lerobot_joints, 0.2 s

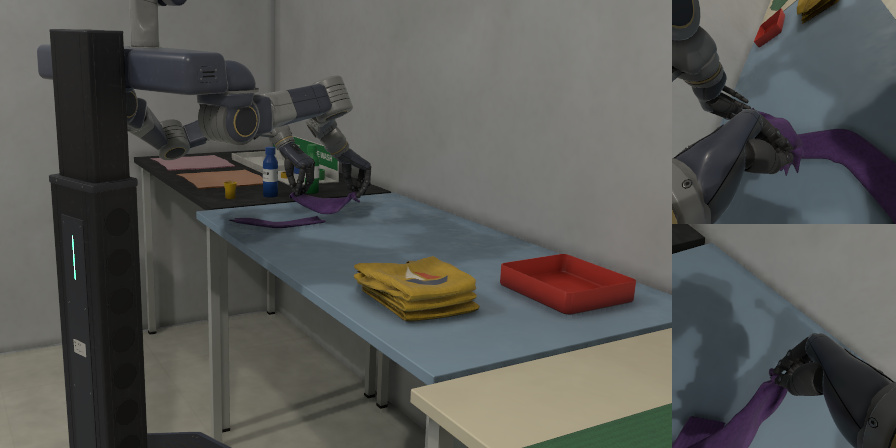R joints 2 93 -117 46 73 -64 83, 691 -81 94, 0 0 -100, 88 -47 0, 0, tips 15 42 125, 23 53 126, 3 50 125, -13 46 122, -28 49 109. L joints 17 67 -57 51 83 -80 -60, 594 56 92, 0 0 -100, -10 99 0, 0, tips 14 -40 125, 20 -51 126, 4 -50 125, -12 -47 121, -28 -49 110. Torso joints 547. Base. Camera -1040 -1417 564, 75 61 -25, 63 -77 2
{"right_j1.pos": 2.0, "right_j2.pos": 93.4, "right_j3.pos": -116.9, "right_j4.pos": 46.5, "right_j5.pos": 72.9, "right_j6.pos": -63.9, "right_j7.pos": 83.2, "right_grip.pos": 0, "right_thumb_x.pos": 14.9, "right_thumb_y.pos": 42.5, "right_thumb_z.pos": 124.9, "right_index_x.pos": 22.9, "right_index_y.pos": 53.4, "right_index_z.pos": 126.2, "right_middle_x.pos": 3.3, "right_middle_y.pos": 50.2, "right_middle_z.pos": 125.2, "right_ring_x.pos": -12.7, "right_ring_y.pos": 46.5, "right_ring_z.pos": 122.0, "right_little_x.pos": -28.1, "right_little_y.pos": 48.6, "right_little_z.pos": 109.1, "left_j1.pos": 17.1, "left_j2.pos": 67.1, "left_j3.pos": -56.6, "left_j4.pos": 51.5, "left_j5.pos": 82.9, "left_j6.pos": -79.9, "left_j7.pos": -60.2, "left_grip.pos": 0, "left_thumb_x.pos": 13.8, "left_thumb_y.pos": -39.6, "left_thumb_z.pos": 125.1, "left_index_x.pos": 20.3, "left_index_y.pos": -51.4, "left_index_z.pos": 125.9, "left_middle_x.pos": 3.6, "left_middle_y.pos": -50.0, "left_middle_z.pos": 125.0, "left_ring_x.pos": -12.1, "left_ring_y.pos": -47.1, "left_ring_z.pos": 121.3, "left_little_x.pos": -27.6, "left_little_y.pos": -49.2, "left_little_z.pos": 109.6, "t1.pos": 546.9, "forward.pos": 0.0, "left.pos": 0.0, "turn_left.pos": 0.0}

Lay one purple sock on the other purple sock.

{"right_j1.pos": 1.4, "right_j2.pos": 92.9, "right_j3.pos": -116.9, "right_j4.pos": 45.0, "right_j5.pos": 73.1, "right_j6.pos": -63.7, "right_j7.pos": 82.4, "right_grip.pos": 0, "right_thumb_x.pos": 19.1, "right_thumb_y.pos": 76.2, "right_thumb_z.pos": 107.4, "right_index_x.pos": 19.1, "right_index_y.pos": 34.0, "right_index_z.pos": 117.0, "right_middle_x.pos": 4.6, "right_middle_y.pos": 41.4, "right_middle_z.pos": 120.4, "right_ring_x.pos": -12.7, "right_ring_y.pos": 46.4, "right_ring_z.pos": 122.0, "right_little_x.pos": -28.0, "right_little_y.pos": 48.6, "right_little_z.pos": 109.1, "left_j1.pos": 16.7, "left_j2.pos": 67.3, "left_j3.pos": -56.4, "left_j4.pos": 50.2, "left_j5.pos": 83.1, "left_j6.pos": -79.9, "left_j7.pos": -60.9, "left_grip.pos": 0, "left_thumb_x.pos": 19.4, "left_thumb_y.pos": -75.0, "left_thumb_z.pos": 107.5, "left_index_x.pos": 19.3, "left_index_y.pos": -30.7, "left_index_z.pos": 116.4, "left_middle_x.pos": 5.3, "left_middle_y.pos": -41.5, "left_middle_z.pos": 120.2, "left_ring_x.pos": -12.1, "left_ring_y.pos": -47.0, "left_ring_z.pos": 121.3, "left_little_x.pos": -27.5, "left_little_y.pos": -49.2, "left_little_z.pos": 109.6, "t1.pos": 546.9, "forward.pos": -18.6, "left.pos": -6.0, "turn_left.pos": -0.3}
